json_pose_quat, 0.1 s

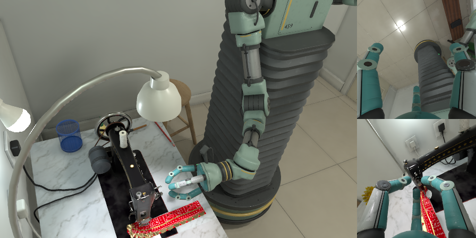R 409 -612 147, -10 -99 -9, -54 13 -83, 26, tips 0 -21 146, 18 10 147, -18 11 147. L 499 -29 450, 0 0 -100, 0 -100 0, 142, tips 0 82 147, 71 -41 147, -71 -41 147. Camera 893 -864 923, -65 34 -68, 41 91 7
{"right": {"position": [0.409, -0.612, 0.147], "rotation": [0.226, 0.179, -0.718, 0.634], "gripper": 0.026, "thumb": [0.000, -0.021, 0.146], "index": [0.018, 0.010, 0.147], "middle": [-0.018, 0.011, 0.147]}, "left": {"position": [0.499, -0.029, 0.450], "rotation": [0.001, -1.000, 0.000, 0.001], "gripper": 0.142, "thumb": [0.000, 0.082, 0.147], "index": [0.071, -0.041, 0.147], "middle": [-0.071, -0.041, 0.147]}}

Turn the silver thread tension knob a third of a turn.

{"right": {"position": [0.406, -0.613, 0.130], "rotation": [0.242, 0.206, -0.708, 0.631], "gripper": 0.025, "thumb": [0.000, -0.022, 0.146], "middle": [-0.018, 0.010, 0.147]}, "left": {"rotation": [0.000, -1.000, 0.000, 0.000]}}
